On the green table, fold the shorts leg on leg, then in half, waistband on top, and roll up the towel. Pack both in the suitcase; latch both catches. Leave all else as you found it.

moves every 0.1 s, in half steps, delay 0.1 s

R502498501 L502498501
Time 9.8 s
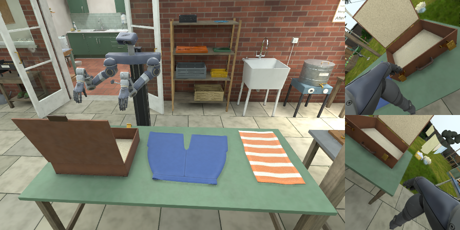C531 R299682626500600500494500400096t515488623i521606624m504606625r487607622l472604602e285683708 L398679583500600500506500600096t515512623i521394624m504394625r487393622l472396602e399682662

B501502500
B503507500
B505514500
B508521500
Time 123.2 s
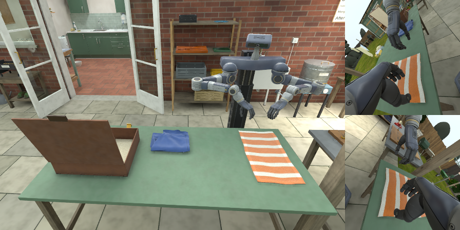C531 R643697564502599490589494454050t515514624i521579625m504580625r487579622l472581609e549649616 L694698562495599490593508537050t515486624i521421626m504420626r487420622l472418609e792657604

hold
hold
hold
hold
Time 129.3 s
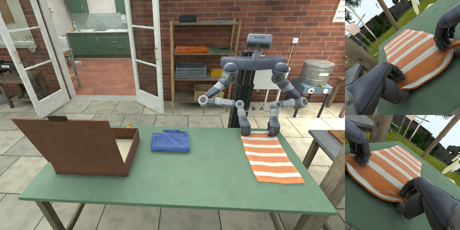C531 R646732554511599488503487401027t515528623i521570625m504570625r488570622l472573609e567691619 L690732551488599490518512598028t515473623i521430625m504430625r487430622l472427609e775695609

R498508499498502500500t502521494i500489497m500495498r500496500l500496500 L501508496496500501500t502478493i500512497m500505498r500504500l500504500
R499508494496502499500t503527490i500486496m500493498 L501508494t503473490i500515496m500507498
R499504494494500499500i500489497m500493499r500498500l500498500 L499504496496498501500t502480492m500507499r500502500l500503500
R500502498t501515494i500490497m500494499r500498500l500497500 L500504498494498501500i500509498m500506499r500502500l500503500
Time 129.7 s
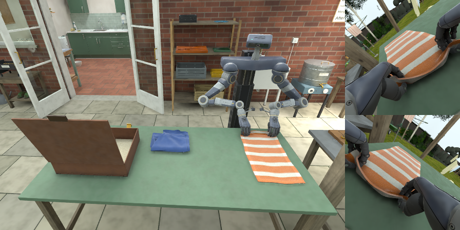C531 R646732553511598485503485401006t517542620i521562623m504566623r488564621l472568609e567691620 L690732550488598488518514597003t517455619i521439623m504434623r487436621l472432609e775696610

R500502500496500501500l500497500 L500502500494500501500t501488495i499510497m500505499r500502500l500504500
R500502498494502499500t501516493i499489497m500494499r499498501l500497500e499500504 L500502500494500501500t501487494i499511497m500505499r500502501l500504500
R500502498492502500500t501516493i499488497m500494499r500498501l500497500 L500502498494498501500t501486494i499512496m500505499r500503501
R500502498492500500500i499487496r500498500 L500502498494498501500m500505499l500502500
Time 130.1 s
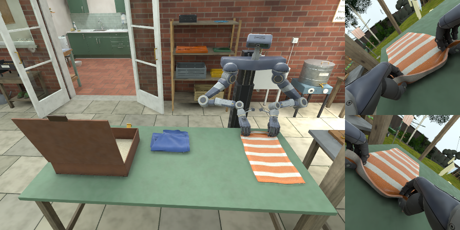C531 R646732552511597481502480402005t517543620i521562624m504564624r488562621l472564609e567692620 L690732549487598483517519597001t517454619i520439624m504438623r487439621l472437609e775696612

Rt502517492i500486496m500493498r500498500l500498500 L500502500496500501500t501485493i500513496m500505499r500502500l500502500
Rt502518491r500498500l500498500 L500502502498500500500
Lt501486494r500501500l500502500
Rt502519491i499486495m500493498r500498500l500498500 Lt501485493i499514495m500505498r500502500
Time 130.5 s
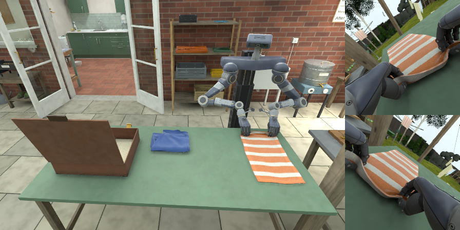C531 R646732552511597478503477403004t517543621i521561625m504562624r488560622l472561609e567692622 L690732549486597480517522596000t518454620i521439624m504439624r488441622l472439609e775697613

Ri499485495 Lt501484492i499515495m500506498l500502500
Lt501483492
Rt502520491m501493498 L502504501
Rr500498500 Li500516494m501506498r500502500l501501500
Rm501492498l500499500 Lt501482491
R499504502t502521490i500484494
Rm500492497 L500504502m500507498l500501500
Rr500498500l501499500
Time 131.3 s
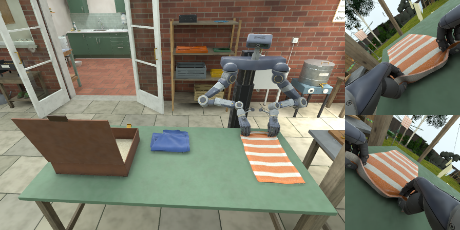C531 R646732552511597477503477403004t517543621i521561625m504562625r488558622l472559609e567692622 L690732549486597480517522596000t518454621i522439625m504440624r488443622l473442609e775697613

Li498516494
R499502504504502501500t501514494i500487496m500493498r500500499l500501500 L501502504504500499500t499489495i498512496m500504498r500499500l500499500
R499500506508500500500t499499500i500496498m500498499r500504500l500505500 L501500506508500498500t498504501i499504499m500499500r500495500l500494500
R499500506508500500500t498488503i500502500m500502500r500507500l500507500 L501502506510500500500t497515504i500498500m500496501r500492500l500493500
R499502506508500500500t498486503i500503500m500502500r500507500l500507500 L501502506508500500500t497517504i500497500l500493500
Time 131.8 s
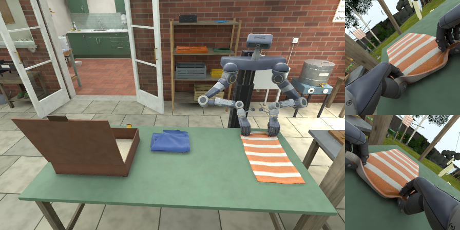C531 R646732552511597481503480402006t517541622i521561625m504563625r488560622l472561609e567692621 L690732549487598483517519597001t517455621i521439625m504440624r488441622l472439609e775696612

R499502506506500501500t498484502i500506500m500504500r500506500l500506500 L502502508506500499500t497520503i500493500m501493501r500491500l500493500
R499502506506500501500t498485502m500504501l500504500 L502502508506500499500i500496501r500495500l500496500
R500504508506498501500t498483501i500505500m500506500r500504500l500505500 L502504508506500499500t499518501i500495500m501492500r500495500l500495500
R500504508504498501500t499483501m500506500r500504500l500504500 L502506508506500499500t499516501m500493500
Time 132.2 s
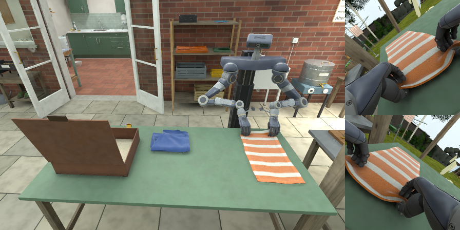C531 R646732553511598485503485401021t515531623i521567625m504567625r488566622l473568609e567691619 L690732550487598488517515597021t515470623i521434626m505433625r488432622l472432609e775696611

R500504508504500501500t499481501i500504501m500507500r500505500l500505500 L502506508t499518501i500495500m500492500r500496500l500495500
R500506508t499481501i500505500r500505500l500505500 L502506508504502499500t499518501i500495500m499496500r500496500l500495500
R500506510504500499500t499482500r500504500l500504500 L502506508t499519501i500495500r500496500l500495500
R500506510t499481500i500505500m500503500r500505500l500505500 L502506510504500499500t500520500i500495500m500498500r500495500l500494500
